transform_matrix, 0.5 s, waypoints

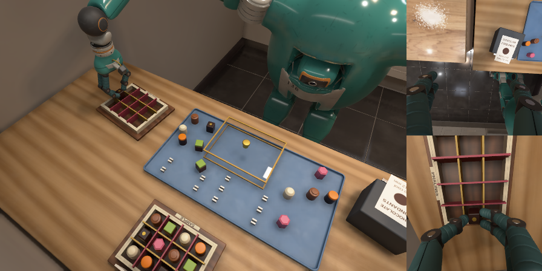R 446 -543 61, 0 0 -100, 99 -12 0, 19, tips 0 -18 145, 12 18 147, -12 18 146. L 341 440 295, 0 0 -100, 0 -100 0, 126, tips 0 75 145, 12 -74 147, -12 -74 147. Base. Camera 816 25 614, -51 -32 -80, -52 85 -1
right matrix: 0.121 0.993 0.002 0.446 0.993 -0.121 -0.003 -0.543 -0.003 0.003 -1.000 0.061; gripper: 0.019; thumb: 0.000 -0.018 0.145; index: 0.012 0.018 0.147; middle: -0.012 0.018 0.146
left matrix: 1.000 0.001 0.000 0.341 0.001 -1.000 0.000 0.440 0.000 0.000 -1.000 0.295; gripper: 0.126; thumb: 0.000 0.075 0.145; index: 0.012 -0.074 0.147; middle: -0.012 -0.074 0.147
base: 0.000 0.000 0.000

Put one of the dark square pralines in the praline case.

right matrix: 0.121 0.993 0.004 0.446 0.993 -0.121 -0.003 -0.543 -0.003 0.004 -1.000 0.051; gripper: 0.004; thumb: 0.000 -0.015 0.144; index: 0.012 0.015 0.146; middle: -0.012 0.016 0.145
